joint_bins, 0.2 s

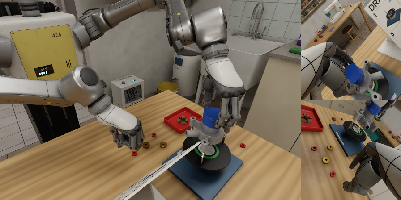R joints 94 50 -102 124 44 -54 89, 600 -27 72, 0 -1 -100, 90 43 0, 22, tips 14 24 134, 16 78 135, 7 47 80, -11 43 71. L joints 109 49 -107 86 99 -37 31, 788 112 197, 0 0 -100, -87 50 0, 47, tips 13 -16 134, 26 -79 136, 7 -80 136, -11 -47 60. Torso joints 631. Base. Camera 899 -278 477, -55 65 -53, 76 65 0

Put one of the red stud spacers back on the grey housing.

128 128 128 128 128 128 128 54 128 128 128 128 128 128 128 128 128 128 128 128 128 126 127 127 127 127 131 79 128 128 128 128 128 128 128 128 128 128 128 128 128 128 128 128
